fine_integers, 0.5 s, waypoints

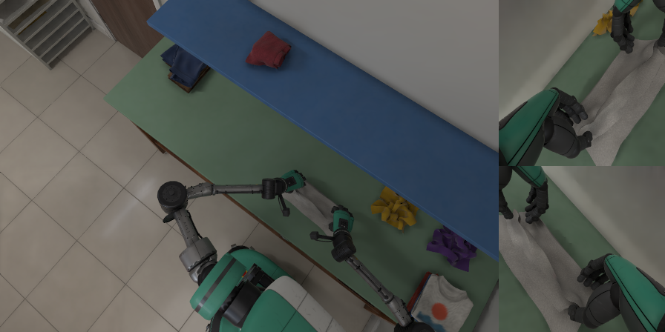R 508 -6 36, 10 4 -99, 94 33 11, 40, tips 15 19 124, 21 74 125, 4 74 125, -12 75 122, -27 77 109. L 522 190 29, 10 -6 -99, -89 45 -12, 21, tips 16 -31 123, 21 -66 125, 4 -68 125, -12 -69 122, -28 -71 109. Base. Camera 218 193 1219, 21 17 -96, 60 -80 0
50826,-552,3649,17818,25097,1474,4029,1522,1894,12424,2088,7417,12525,407,7429,12522,-1246,7477,12186,-2738,7661,10900,52186,19042,2899,-16121,26274,-1586,2125,1553,-3098,12293,2114,-6625,12456,404,-6823,12508,-1236,-6855,12156,-2769,-7105,10881,0,0,0

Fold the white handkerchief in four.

51573,703,2080,19623,24422,93,4046,1517,1906,12425,2095,7469,12531,409,7423,12526,-1267,7480,12199,-2754,7647,10910,52997,18810,1914,-17348,26085,-299,2719,1473,-2570,12429,2112,-6782,12516,404,-6823,12571,-1239,-6847,12159,-2762,-7089,10880,1,5,0
